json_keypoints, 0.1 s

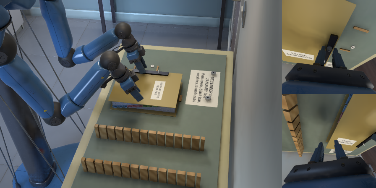R 478 1 159, 37 20 -91, -47 88 0, 36. L 444 249 94, 34 3 -94, -9 100 0, 26. Base. Camera 792 -1097 1214, -19 71 -68, 98 21 -6
{"right": {"points": [433.7, -22.5, 267.2, 491.8, -23.3, 158.5, 465.2, 26.3, 158.5]}, "left": {"points": [403.1, 244.9, 206.4, 442.2, 271.7, 93.8, 446.3, 225.9, 93.7]}, "base": [0.0, 0.0, 0.000]}

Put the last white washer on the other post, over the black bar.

{"left": {"points": [403.2, 244.9, 217.1, 442.4, 271.7, 104.5, 446.4, 225.9, 104.4]}, "base": [-0.1, -0.1, 0.000]}
